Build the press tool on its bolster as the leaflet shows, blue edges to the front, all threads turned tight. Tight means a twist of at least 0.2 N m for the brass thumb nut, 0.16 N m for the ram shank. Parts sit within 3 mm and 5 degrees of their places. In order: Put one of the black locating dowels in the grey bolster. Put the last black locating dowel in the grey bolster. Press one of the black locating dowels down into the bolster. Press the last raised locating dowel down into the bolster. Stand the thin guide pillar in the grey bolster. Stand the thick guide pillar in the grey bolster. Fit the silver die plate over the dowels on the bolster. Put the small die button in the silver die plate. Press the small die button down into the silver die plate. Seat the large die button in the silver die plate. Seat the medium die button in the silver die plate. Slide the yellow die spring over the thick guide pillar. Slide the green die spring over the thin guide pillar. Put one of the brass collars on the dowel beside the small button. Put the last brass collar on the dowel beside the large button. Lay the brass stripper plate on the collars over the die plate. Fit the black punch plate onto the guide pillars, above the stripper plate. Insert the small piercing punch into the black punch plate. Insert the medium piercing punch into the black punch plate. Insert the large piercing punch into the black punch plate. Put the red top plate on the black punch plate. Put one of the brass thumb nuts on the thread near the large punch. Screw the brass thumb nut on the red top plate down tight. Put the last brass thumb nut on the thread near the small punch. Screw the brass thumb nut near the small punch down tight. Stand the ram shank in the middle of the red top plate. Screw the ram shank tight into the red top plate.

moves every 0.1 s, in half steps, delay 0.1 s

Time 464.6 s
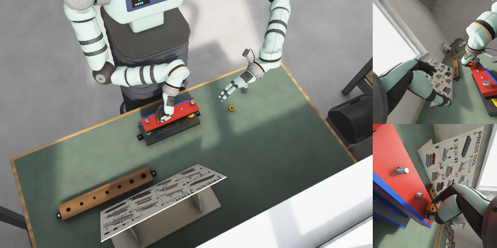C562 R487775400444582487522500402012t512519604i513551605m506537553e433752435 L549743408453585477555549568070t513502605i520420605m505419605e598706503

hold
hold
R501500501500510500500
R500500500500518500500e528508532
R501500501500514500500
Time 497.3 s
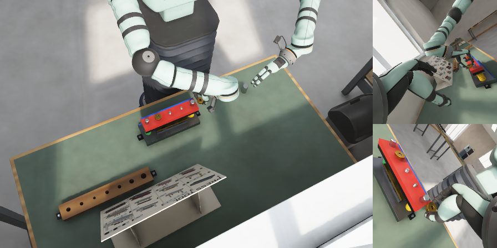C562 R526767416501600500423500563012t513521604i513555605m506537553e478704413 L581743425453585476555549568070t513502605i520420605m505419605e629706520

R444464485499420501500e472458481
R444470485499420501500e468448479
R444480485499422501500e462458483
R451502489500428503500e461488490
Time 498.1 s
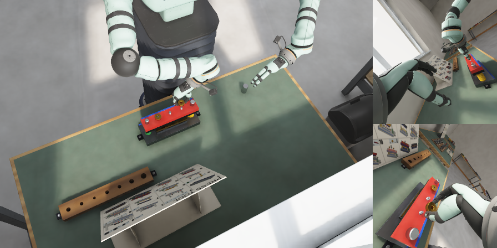C562 R508766411500600501408500461012t513521604i513555605m506537553e463698408 L580743425453585477555549568070t513502605i520420605m505419605e629706520

R499520501e502512504
R499512501499500499500e503508503
hold
hold
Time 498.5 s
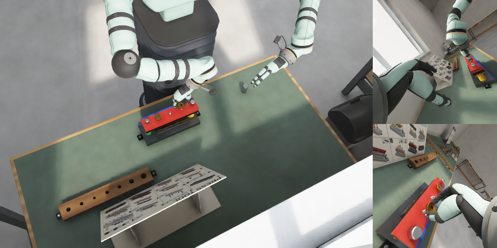C562 R508771411500600500410500456012t513521604i513555605m506537553e463701408 L581743425453585476555549568070t513502605i520420605m505419605e629706520

R497496500500500500500
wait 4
R500498503
R503498505501500501500
R502496504
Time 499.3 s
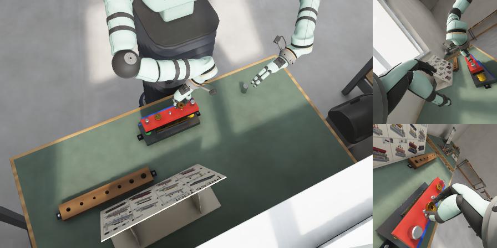C562 R508771412500600501410500456012t513521604i513555605m506537553e463701408 L581743425453585476555549568070t513502605i520420605m505419605e629706520

hold
R499502501
R499506501
R499506501
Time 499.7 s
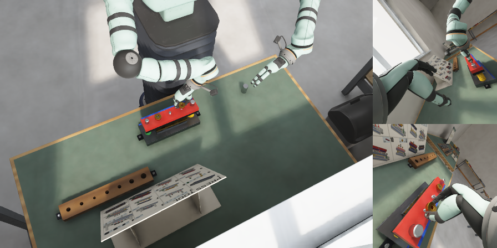C562 R509771412499600501410500456012t513521604i513555605m506537553e464701408 L581743425453585476555549568070t513502605i520420605m505419605e629706520

R496506502
hold
hold
hold
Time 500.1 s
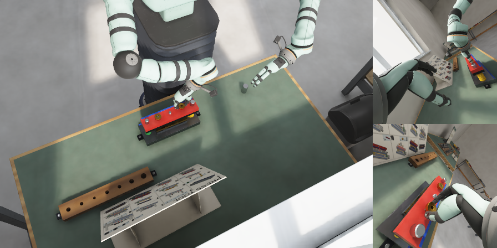C562 R509773412499600501410500456012t513521604i513555605m506537553e464702409 L581743425453585476555549568070t513502605i520420605m505419605e629706520

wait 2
R499502501
R499506501500504500500
R499504501500526500500
R499500501500554500500
R497498503500580500500
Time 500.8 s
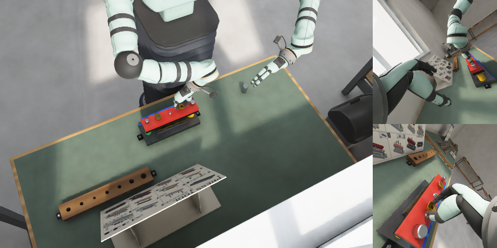C562 R509774412499600501407500464012t513521604i513555605m506537553e465703409 L580743425453585476555549568070t513502605i520420605m505419605e629706520

R497500503500596500500
R499498501500602500500
R499498501500604500500
R500498503501602499500
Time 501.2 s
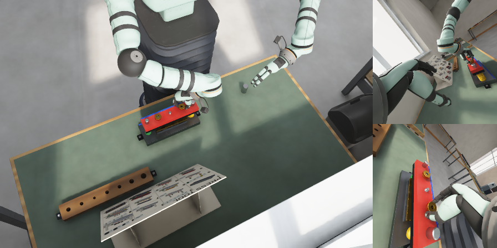C562 R509774412500600501402499522012t513522604i513555605m506537553e467699409 L581743425453585476555549568070t513502605i520420605m505419605e629706520

R499498501501602499500
R499500501500602500500
R500500503500604500500
R501498501500604500500
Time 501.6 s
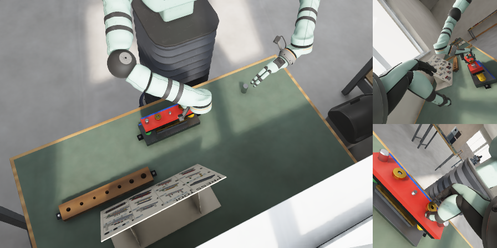C562 R509774412501600501457499590011t513522604i513555605m506537553e458700408 L580743425453585476555549568070t513502605i520420605m505419605e629706520

R500498500501602499500
R499500501500602497500
R499500501499602499500
R500498500500602500500e423486515
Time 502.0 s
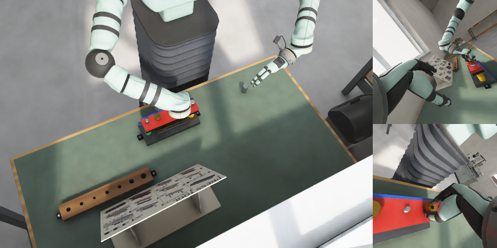C562 R509774412501600500535499594012t513522604i513555605m506537553e440701409 L580743425453585476555549568070t513502605i520420605m505419605e629706520

R500498500499600499500
R499500499499590499500
R499500499499580499500e475462502
R497500500500574500500e483470501
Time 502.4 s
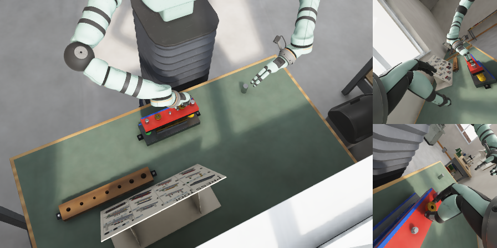C562 R509774412500600499586500551011t513522604i513555605m506537553e426696411 L580743425453585476555549568070t513502605i520420605m505419605e629706520

R499500504501570499500e469522518 L500498500
R499500504500570500500e455570535
R499500501499576501500
R497500500497590500500
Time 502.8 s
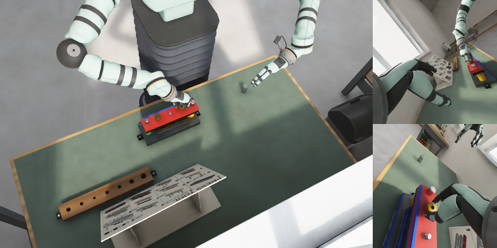C562 R509774412500600500600500490012t512521604i513555605m506537553e419700415 L581743425453585477555549568070t513502605i520420605m505419605e629706520

R497498500497602500500
R499498499497606500500
R497500500497606500500
R497498500496606502500
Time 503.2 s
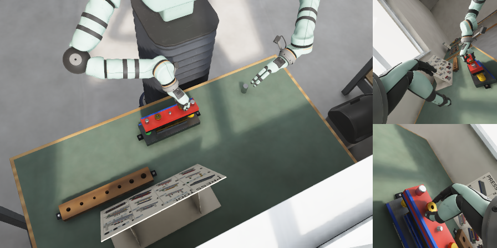C562 R509774412500600501567501426012t513521604i513555605m506537553e420718422 L581743425453585476555549568070t513502605i520420605m505419605e629706520

R499498501497588503500
R499498501497546503500
hold
hold
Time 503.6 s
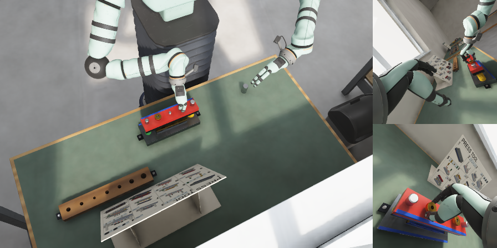C562 R509774412500600500512500401012t512521604i513554605m506537553e431735430 L581743425453585477555549568070t513502605i520420605m505419605e629706520

hold
R497498500500500500500
hold
hold
R499498501500498500500t501508498i501493498
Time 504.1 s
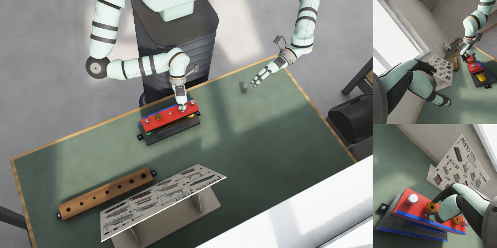C562 R509774412499600500512500401012t513521604i513554605m506537553e431735430 L581743425453585476555549568070t513502605i520420605m505419605e629706520

R497498500501494499500t500499500i500499500
R497498500501486499500i500501500
R499498501501474499500t500499500i500502500
R499498501501454499500t500499500i500502500e466450472
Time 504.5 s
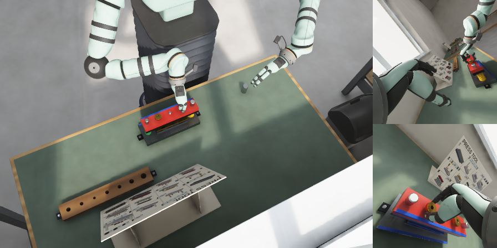C562 R509774411499600500517500402014t513519604i513555605m506537553e430734429 L581743425453585476555549568070t513502605i520420605m505419605e629706520

R499498501499434499500t500498500i500503500
R499498501500416500500t500496500i500503500
R499496504501402499500
R499496504501396499500t500499500i500502500m500499504
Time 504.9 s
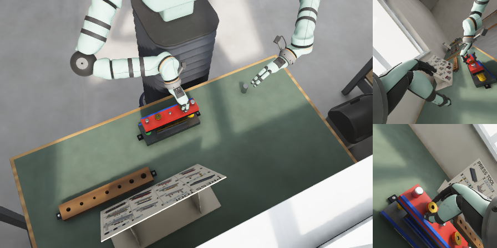C562 R509774412499600500561500421018t513517604i513559605m506537553e421721423 L581743425453585476555549568070t513502605i520420605m505419605e629706520

R499496504503396500500t500501500i500502500m500500505
R500496503501408499500m500500505e521404455
R500494500503420497500m499500505
R500494497501424499500m499500505e543436466
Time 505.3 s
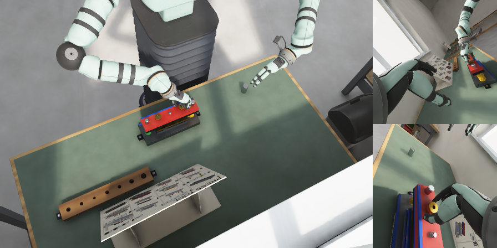C562 R509775413499600500599501485020t513516604i513561605m506537557e419702416 L580743425453585477555549568070t513502605i520420605m505419605e629706520

R500496497500424500500e528494487
R500496503500422500500m500500502
R499494504501412499500
R499494504501404499500
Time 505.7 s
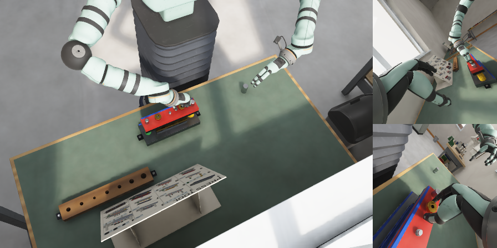C562 R509774412499600500591501542020t513517604i513562605m505537562e426697412 L581743425453585477555549568070t513502605i520420605m505419605e629706520

R499496504501398499500
R500498503500394500500
R500496503499396501500
R499496504499396501500
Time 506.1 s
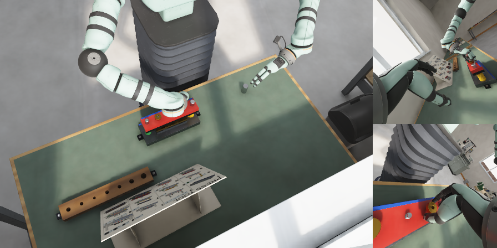C562 R509774412501600500536499593019t513517604i513562605m505537562e439702409 L580743425453585477555549568070t513502605i520420605m505419605e629706520

R497496503499396501500e589492493
R496498502499396501500
R496498502496396502500
R497496500496396502500
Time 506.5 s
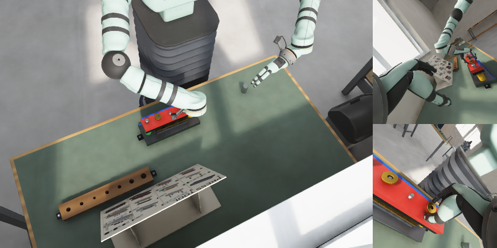C562 R509774412501600501458499591019t513517604i513562605m505537562e457701408 L581743425453585477555549568070t513502605i520420605m505419605e629706520

R497496500497394500500
R497498500497394500500e534492504
R497498500499424501500
R497498500499468501500
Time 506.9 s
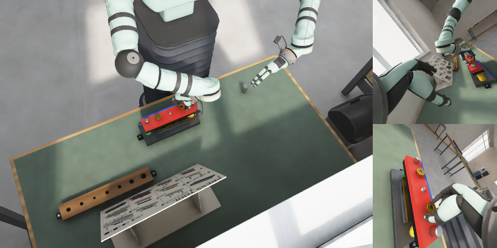C562 R509774412501600501405500533019t513517604i513562605m505537562e466700409 L581743425453585477555549568070t513502605i520420605m505419605e629706520

R497498500
hold
hold
Rt500505500i500495500
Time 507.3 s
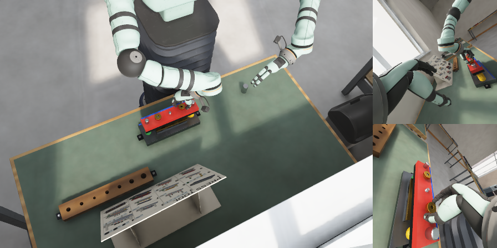C562 R509774412500600500402500519019t513517604i513562605m505537562e467700409 L581743425453585476555549568070t513502605i520420605m505419605e629706520

hold
Ri500495500
Rt500499500i500495500
Ri500497500
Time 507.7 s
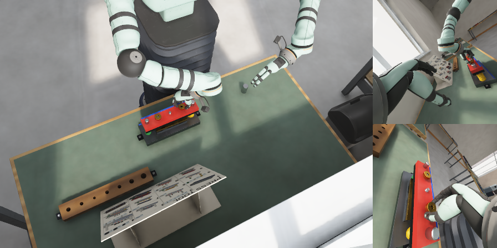C562 R509774412500600500402500519014t513520605i513557606m505537562e467700409 L581743425453585476555549568070t513502605i520420605m505419605e629706520

Rt500506499i500494499
Rt501513497i502488496m500500497
Rt501517495i502484494
R499498501500516500500i502485495
R499498501500544500500t501517496i502485495m500500497
R499496501500572500500t501516496
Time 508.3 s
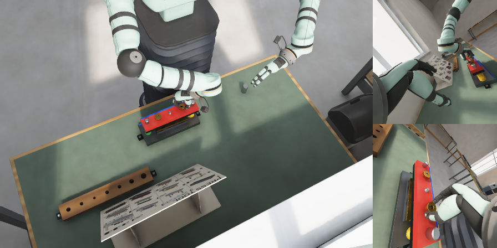C562 R509774412500600500402500521011t513521604i513555605m505537560e467700409 L581743425453585476555549568070t513502605i520420605m505419605e629706520

R497496503500592500500m500500497
R497498503500604500500
R499498501500608500500m500500498
R499498501500606500500
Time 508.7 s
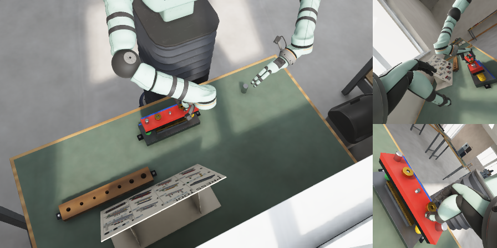C562 R509774412500600500439500579011t512522604i513555605m505537556e461700408 L581743425453585477555549568070t513502605i520420605m505419605e629706520

R500498503499606499500m500500498
R500498503499608499500e417500504
R499498501501608499500
R500498500501608499500t503516495m500501499
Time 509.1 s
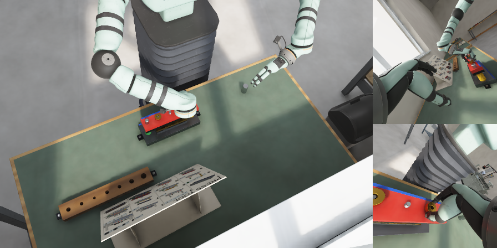C562 R509774412499600499517501598011t512521604i513555605m505537554e445700408 L580743425453585476555549568070t513502605i520420605m505419605e629706520

R500498500499606499500e423484515
R500498500499602499500
R499498499499596499500
R497498500499588499500
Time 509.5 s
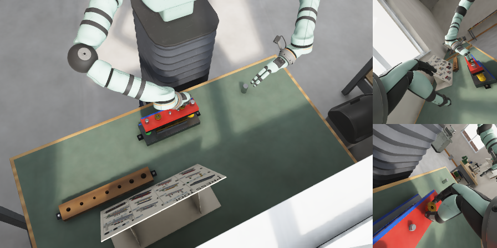C562 R509774412499600500584501554012t513522604i513555605m505538553e428697411 L580743425453585476555549568070t513502605i520420605m505419605e629706520

R499498504501578499500e476492509
R500498506501570499500e461548527
R500498503500576500500
R499498501497592500500
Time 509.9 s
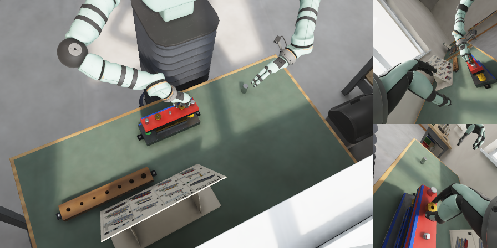C562 R509774412499600501600501496012t512522604i513555605m505538553e421697414 L581743425453585477555549568070t513502605i520420605m505419605e629706520

R499498501497604500500
R499498499497610500500
R499498499496610502500
R499498499496610502500
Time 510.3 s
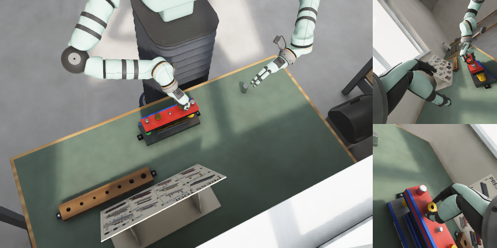C562 R509774412500600502577501436012t512522604i513555605m505538553e419716421 L580743425453585477555549568070t513502605i520420605m505419605e629706520

R499496501499594501500
R499496501497552503500
R499498501497516503500
hold
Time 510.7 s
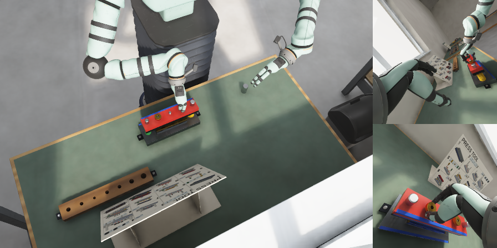C562 R509774412501600501512501401012t513521604i513555605m505538553e431733429 L581743425453585477555549568070t513502605i520420605m505419605e629706520

hold
hold
hold
hold
hold
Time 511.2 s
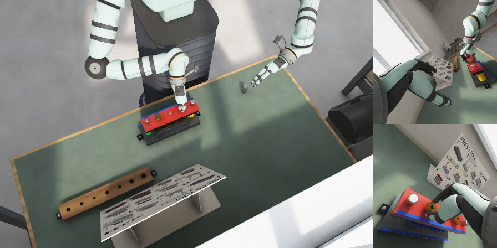C562 R509774412500600500511500401012t513522604i513555605m505538553e431734429 L581743425453585477555549568070t513502605i520420605m505419605e629706520

R497496500500498500500t502512497i502489497
R499496501500494500500t501504499i501496499
R500496500500484500500t500499500i500501500
R500498500500472500500t500499500
R499498501500454500500t500499500i500502500
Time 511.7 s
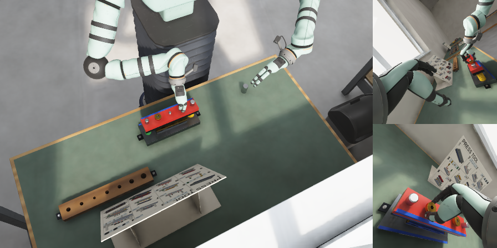C562 R509774412500600500518500402014t513520604i513556605m505538553e430732428 L581743425453585476555549568070t513502605i520420605m505419605e629706520

R499498501500436500500t500499500i500502500e456436472
R499498501501416499500t500497500i500503500
R499496501501402499500
R497496503501396499500t500499500i500502500m500499502
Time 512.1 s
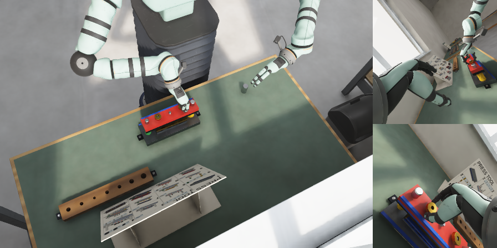C562 R509774412499600500561501421017t513518604i513558605m505538553e421719423 L581743425453585476555549568070t513502605i520420605m505419605e629706520

R499498504501396499500i500502500m500500505
R500496503501410499500m500500505e517410459
R500494500501424499500m500500505
R499496499503430500500m500499504
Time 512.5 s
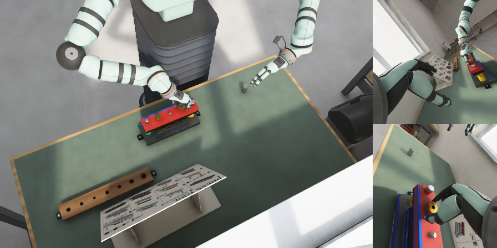C562 R509774412499600500599501484019t513517604i513561605m505537557e419701415 L580743425453585477555549568070t513502605i520420605m505419605e629706520

R499496499501430501500m500499504e531478482
R500494500500426500500
R500496506501418499500
R498496506501406499500
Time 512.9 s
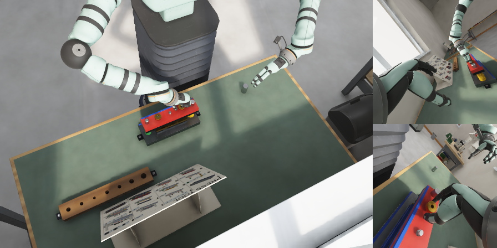C562 R509774412499600500595501531019t513517604i513561605m505536562e426695411 L581743425453585477555549568070t513502605i520420605m505419605e629706520

R499496504501398499500
R500498503500396500500
R500498503500396500500
R500496503499396501500
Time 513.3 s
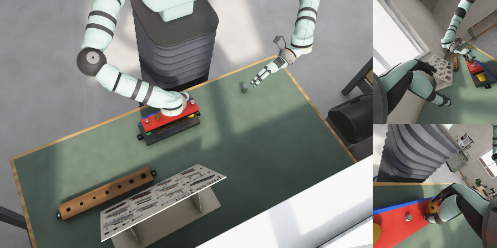C562 R509774412501600500541500591019t513517604i513561605m505536562e438701409 L580743425453585477555549568070t513502605i520420605m505419605e629706520

R497496503499396501500e589494493
R496498502499396501500
R496498502497396500500
R497496500496396502500
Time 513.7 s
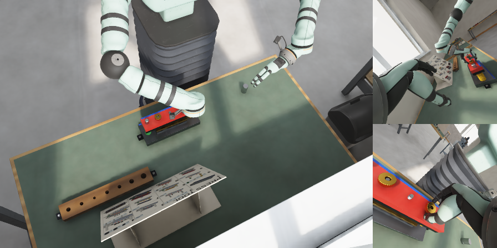C562 R509774412501600501464499593019t513517604i513561605m505536562e456701408 L581743425453585477555549568070t513502605i520420605m505419605e629706520

R497498500496396502500
R497498500497396500500e537490503
R497498500499414501500
R497496500499454501500
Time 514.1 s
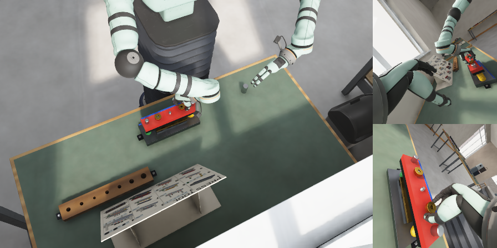C562 R509774412501600501408500538019t513517604i513561605m505536562e466700409 L581743425453585477555549568070t513502605i520420605m505419605e629706520

hold
R497498500
hold
Rt500504500i500496500
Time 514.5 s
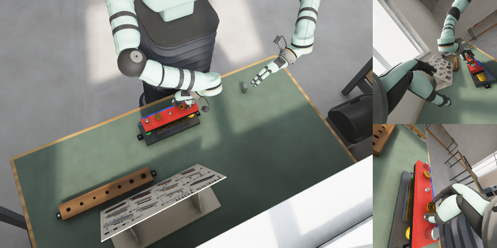C562 R509774412500600501402500519019t513517604i513561605m505536562e467700409 L581743425453585476555549568070t513502605i520420605m505419605e629706520

hold
Rt500504500i500496500
Rt500504500i500496500
Rt500499500i500495500
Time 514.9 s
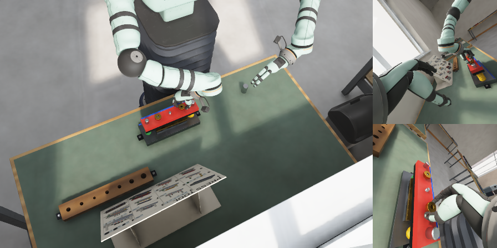C562 R509774412500600501402500519014t513520604i513557606m505536562e467700409 L581743425453585476555549568070t513502605i520420605m505419605e629706520

Rt500504499i500496499
Rt500510498i501490497m500500498
Rt501517496i502485495m500500497
R499498501500510500500t501516496
R499498501500534500500t501517495i502485495m500500497
R496498502500562500500m500500497
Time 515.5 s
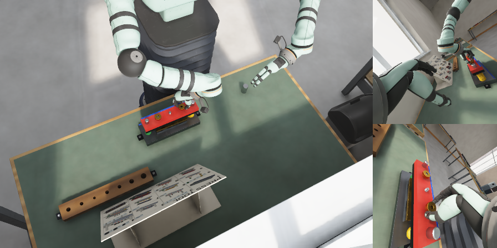C562 R509774412500600501403500526011t513522604i513556605m505536560e467700409 L581743425453585476555549568070t513502605i520420605m505419605e629706520

R497498503500588500500
R497498503500602500500m500500497
R497498503500606500500
R497498503500608500500
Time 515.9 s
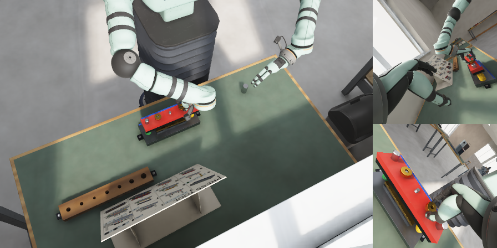C562 R509774412500600500442500582011t512522604i513555605m505536556e463699408 L581743425453585477555549568070t513502605i520420605m505419605e629706520

R497498503499608499500t503516496m500500498
R499498504499606499500e421500502
R499498501501606499500
R499498501501606499500t504517495m500501499
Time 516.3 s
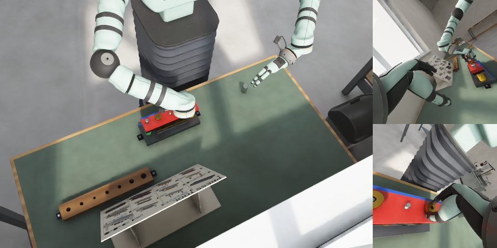C562 R509774412499600500521500598011t512521604i513555605m505536554e447700408 L580743425453585477555549568070t513502605i520420605m505419605e629706520

R499498501499608499500e421486513
R499498501499604499500
R499498501499596499500
R497498500499588499500
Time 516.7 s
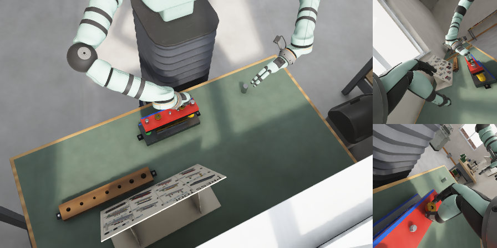C562 R509774412499600500585501552011t512522604i513555605m505537553e430697410 L580743425453585476555549568070t513502605i520420605m505419605e629706520

R499498501500578500500
R500498506501570499500e471518515
R500498506500566497500e452568533
R499498501499578499500
